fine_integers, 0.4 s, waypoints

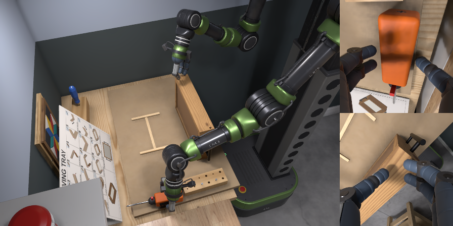R 482 -113 1114, 0 0 -100, -71 -70 0, 21, tips 0 -20 145, 12 19 147, -12 18 147. L 675 310 903, 15 -21 -97, 12 97 -19, 57, tips 0 37 146, 12 -37 146, -12 -36 147. Base. Camera 769 755 1951, -17 -62 -77, -96 29 -3
48190,-11319,111360,28986,-12064,-44,2082,0,-1951,14549,1151,1860,14715,-1151,1823,14700,67463,31046,90322,1541,29591,-3069,5663,0,3741,14564,1151,-3652,14633,-1152,-3613,14669,0,0,0

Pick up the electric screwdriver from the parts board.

48173,-11317,111407,28990,-12065,-61,2029,0,-1946,14550,1151,1877,14727,-1152,1719,14620,67476,31052,90102,1547,29593,-2861,5500,0,3342,14575,1152,-3295,14639,-1152,-3256,14675,-35,-40,1
